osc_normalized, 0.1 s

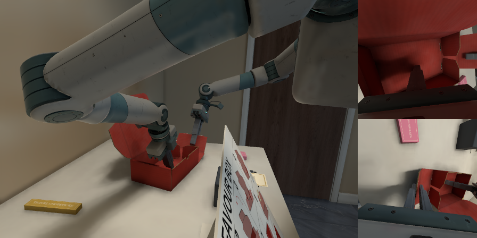R 556 -274 51, -7 52 -85, -13 84 53, 12. L 519 -49 15, 6 -43 -90, 13 -89 43, 0. Base. Camera 55 575 393, 55 -80 -23, -82 -57 2

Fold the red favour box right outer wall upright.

[-0.016, 0.001, 0.008, 0.013, 0.001, 0.000, 0.85, 0.000, 0.000, 0.000, 0.000, 0.000, 0.000, 1.00, 0.000, 0.000, 0.000]
